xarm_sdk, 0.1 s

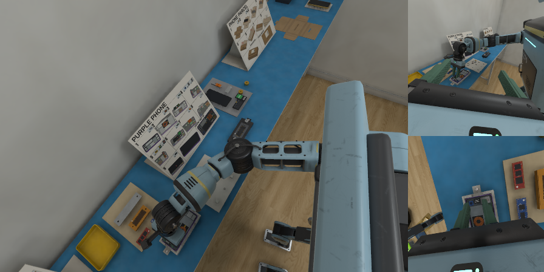R 552 114 910, 6 34 -94, 97 -24 -2, 28. L 340 330 1188, 29 -94 -16, -95 -26 -16, 110. Base. Camera 337 77 1760, 24 -44 -87, -95 -31 -10
right.set_servo_cartesian([552.3, 113.9, 910.4, -178.5, -20.3, 75.6])
right.set_gripper_position(216)
left.set_servo_cartesian([340.5, 329.7, 1188.0, -135.6, -77.2, -118.1])
left.set_gripper_position(850)
base.move(0.0, 0.0, 0.0)

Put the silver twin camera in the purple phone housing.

right.set_servo_cartesian([545.0, 72.5, 928.0, -178.4, -20.0, 75.3])
left.set_servo_cartesian([340.5, 329.1, 1188.1, -135.7, -77.2, -118.0])
base.move(-0.3, -0.2, 0.0)
